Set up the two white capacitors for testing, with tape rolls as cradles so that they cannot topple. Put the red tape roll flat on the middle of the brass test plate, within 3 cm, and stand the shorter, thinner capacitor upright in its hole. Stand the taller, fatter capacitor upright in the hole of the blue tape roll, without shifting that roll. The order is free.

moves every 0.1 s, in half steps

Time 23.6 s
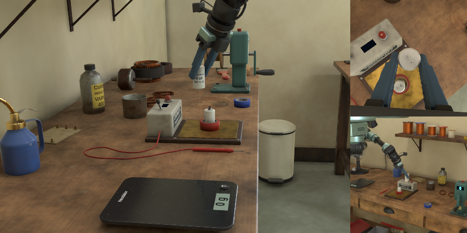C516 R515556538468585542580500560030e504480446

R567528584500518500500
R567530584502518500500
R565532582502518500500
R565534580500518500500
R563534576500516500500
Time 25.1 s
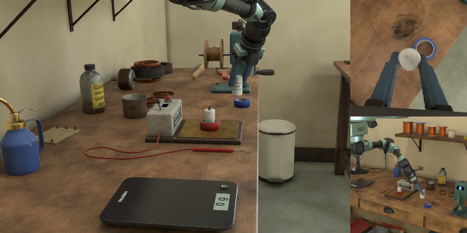C516 R546572577481585549593500537030e507496494

R525512550
R523518547
R518526537
R509526519
R504524506
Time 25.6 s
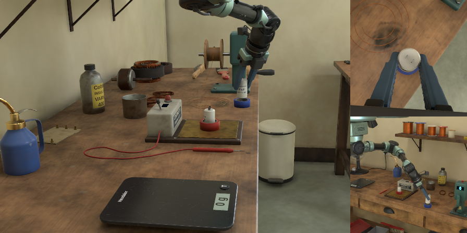C516 R551577588481585549593500537030e513500505

R500524500
R500524500
R500522500
R500518500
R500512500
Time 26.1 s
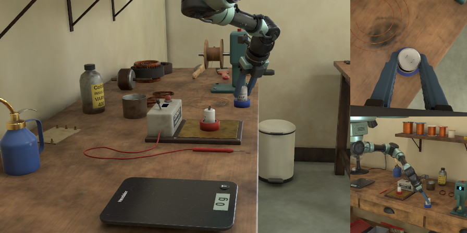C516 R551583588481585549593500537030e514504505

hold
hold
R500502498500500500520
hold
hold
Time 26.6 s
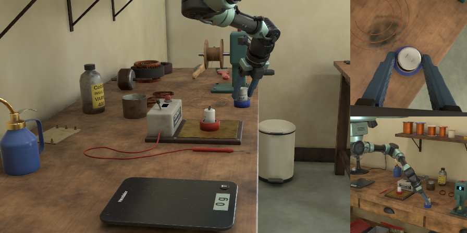C516 R551584588481585549593500537050e514505505

hold
hold
hold
R500482500500500500529
R502462498
R504442494
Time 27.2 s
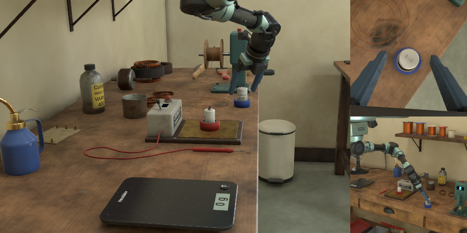C516 R551578587481585549593500537078e513502505

R503428490
R507418482
R510418473
R512426471
R510436473e497456490
